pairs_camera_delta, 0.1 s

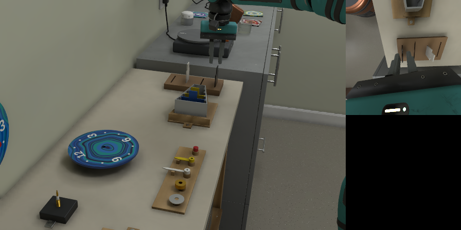R 139 -181 1344, -4 89 45, -100 -6 4, 18. Camera 568, 3 -89 -46

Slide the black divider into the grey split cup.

position x=+11 y=+12 z=+34 rotation rx=+0.0 ry=+9.5 rz=+4.5
